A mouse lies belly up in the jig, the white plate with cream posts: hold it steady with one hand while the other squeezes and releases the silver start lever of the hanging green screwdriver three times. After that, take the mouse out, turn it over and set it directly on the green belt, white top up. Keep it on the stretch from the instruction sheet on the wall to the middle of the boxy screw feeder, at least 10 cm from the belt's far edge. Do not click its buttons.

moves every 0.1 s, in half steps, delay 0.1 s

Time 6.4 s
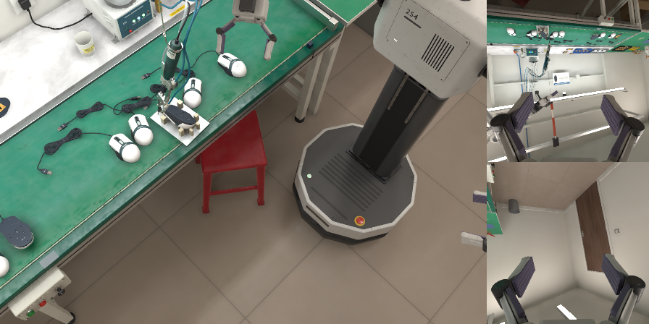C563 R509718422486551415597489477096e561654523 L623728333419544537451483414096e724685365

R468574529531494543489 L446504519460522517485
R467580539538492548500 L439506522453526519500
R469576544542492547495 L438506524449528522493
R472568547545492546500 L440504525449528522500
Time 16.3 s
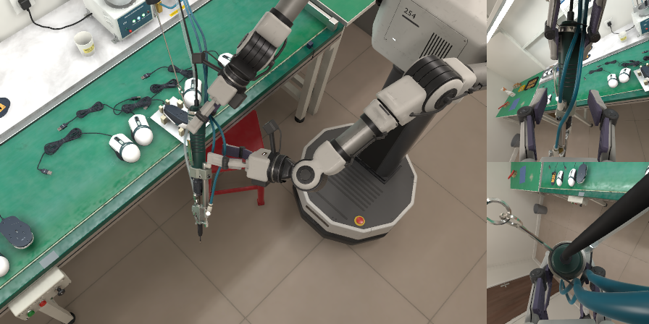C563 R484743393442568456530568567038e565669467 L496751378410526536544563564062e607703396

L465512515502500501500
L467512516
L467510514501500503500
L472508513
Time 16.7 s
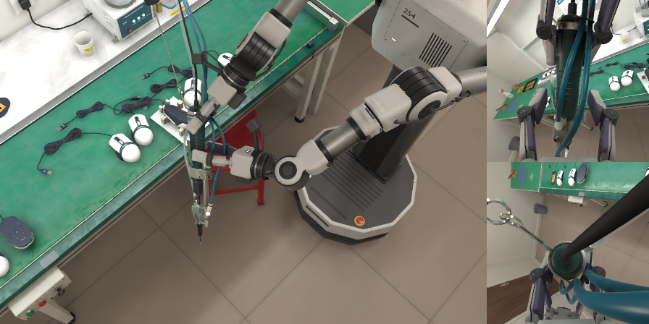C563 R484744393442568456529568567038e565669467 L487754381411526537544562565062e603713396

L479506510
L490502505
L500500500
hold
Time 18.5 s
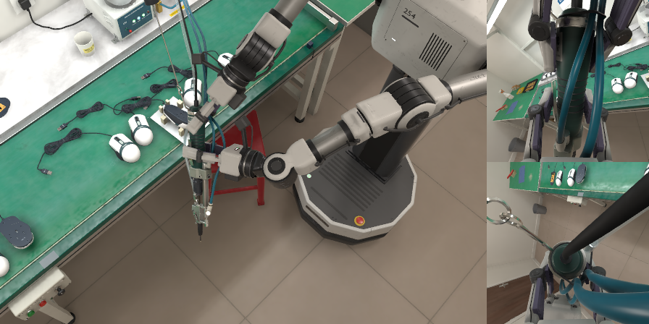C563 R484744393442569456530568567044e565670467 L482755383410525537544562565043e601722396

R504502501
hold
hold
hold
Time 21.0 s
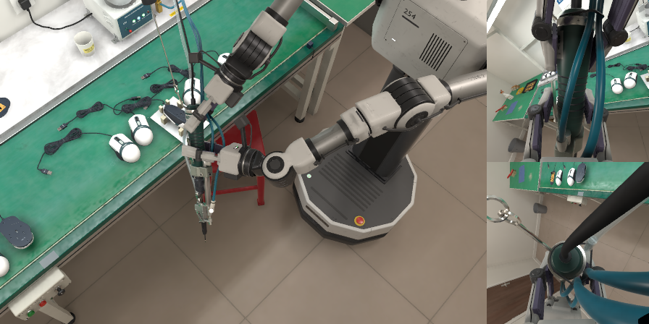C563 R482745395442569456530568567038e563669468 L481756384410525537544562565043e600722396

hold
hold
R505498498
hold
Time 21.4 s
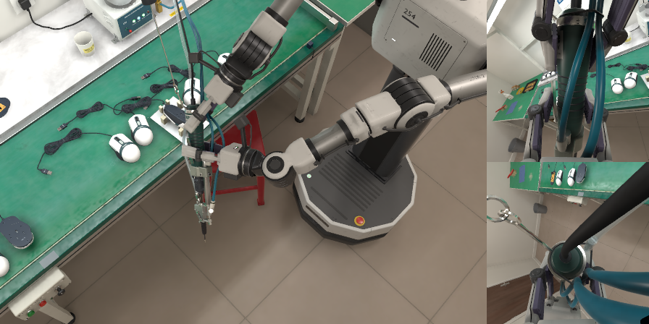C563 R482745395442569456530568567038e563669468 L481756384410525536544562565043e600722396

hold
hold
hold
L511496493502500501512
hold
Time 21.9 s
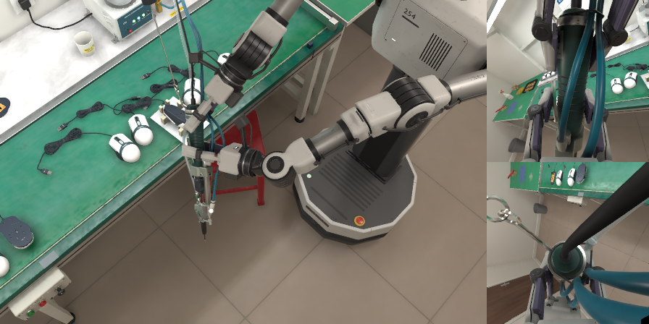C563 R482745395442568456530568567038e563669468 L481756384410525536544562565043e600722396

hold
hold
hold
R508496495498500499500 L509496503
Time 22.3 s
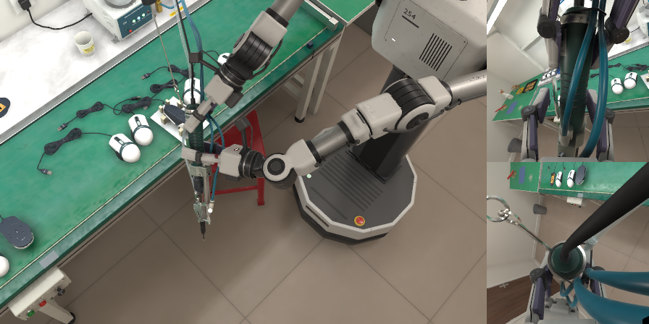C563 R482745395442569457529568567038e563669468 L482755383410525537544562565055e601722396

R510496491499502497500 L508494507
R514496486499504497500 L508492507
R516498485499506497500 L508490507500500500496
R514500484
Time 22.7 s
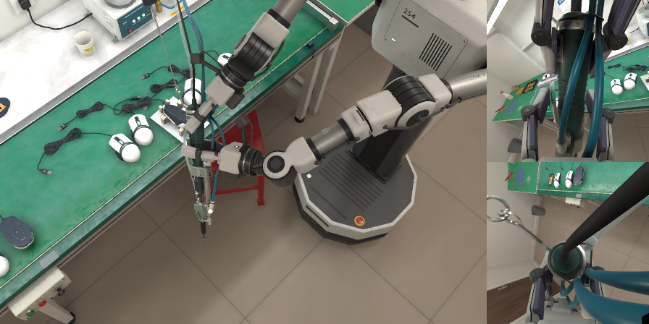C563 R483745394441570459532567567038e564670467 L481755384410525537544562565055e600721396

R512500483497502497500
R509500486497502497500
hold
hold
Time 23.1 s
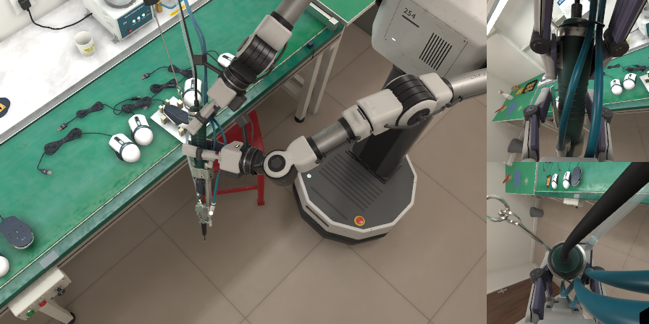C563 R484745393441571461534566567038e566670465 L482754384411525537544562565051e601720396

R509498488 L506498502499500502490
hold
L506498502500498500500
hold
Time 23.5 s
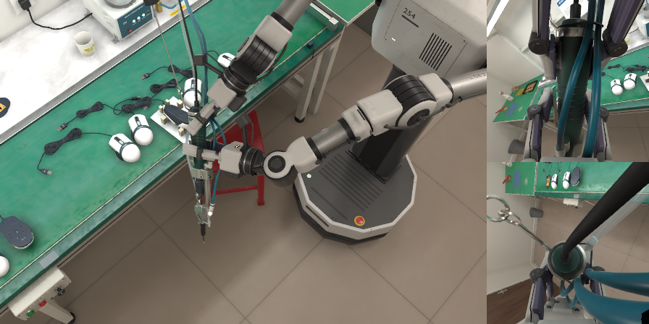C563 R484745393441571461534566567038e566671465 L482754384411525537544562565044e601721396

hold
hold
R508500490496498501532
hold
R507500492498500499500
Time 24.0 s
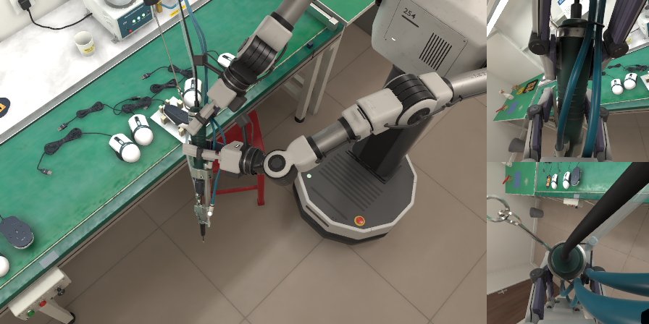C563 R484745393441570460534566567041e566671465 L482754384410525537544562565044e601720397

hold
hold
hold
hold
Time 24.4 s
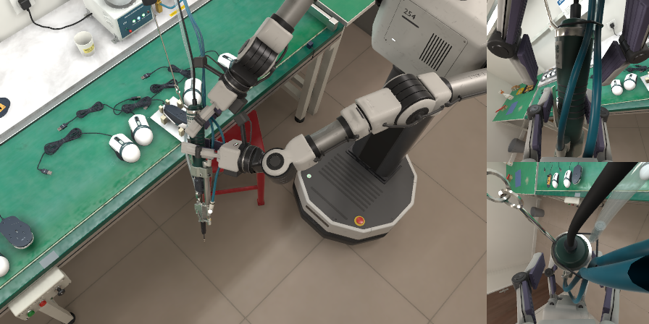C563 R484745392441570460534567566070e566671465 L481754385410525536544562565044e600720397

hold
hold
R510492502
R518482509
R530468517
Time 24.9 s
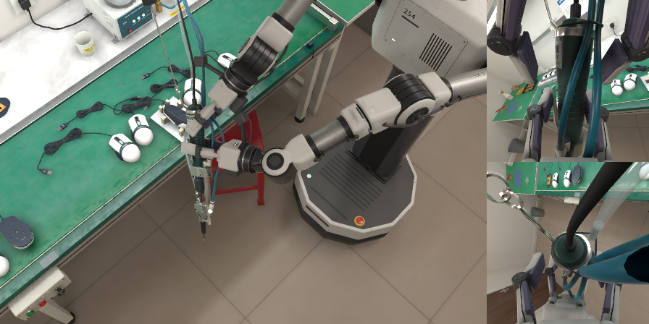C563 R485744392441570460534567566070e566670465 L481754385410525536544562565044e600720397

R542454526499500502500
R552444534494498506500
R556444539488494509500
R550460544487492508500
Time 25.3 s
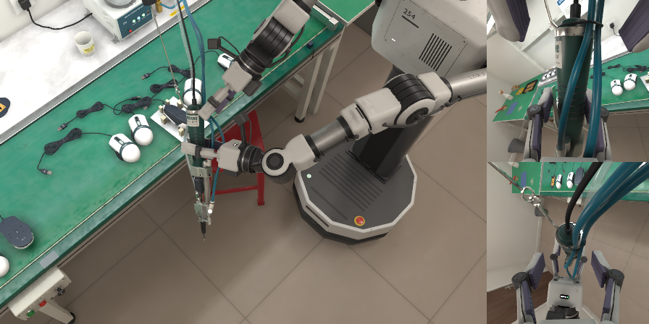C563 R493735399440567457532570564070e575663470 L481754385410525537544562565044e600720397

R539480546485490507500
R537492552485488505500
R542498556489486502500
R548514568496490499500
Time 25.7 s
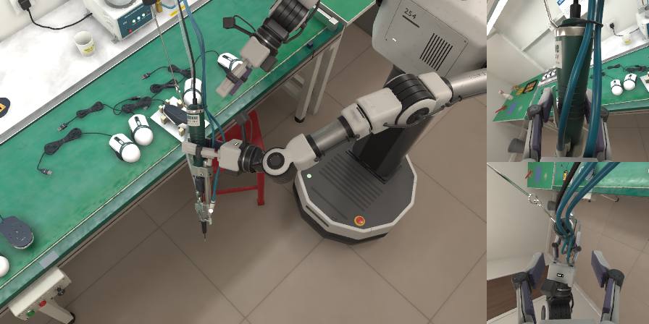C563 R501730409441559445523578558070e583655481 L481754385410525537544562565044e600721397

R550534580505498491500
R535554574517506483500
R515568559526512475503
R498576546532516471500
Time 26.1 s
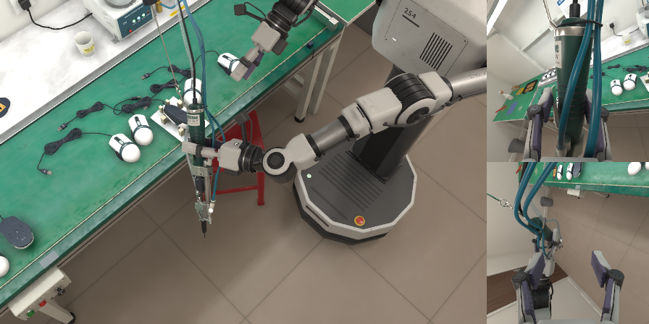C563 R509738425446566448529573562071e585651491 L481754386410525536544562565044e600721397

R488576540531516473504
R479580539532516476500
R474588544533516478500
R471592545531516484500
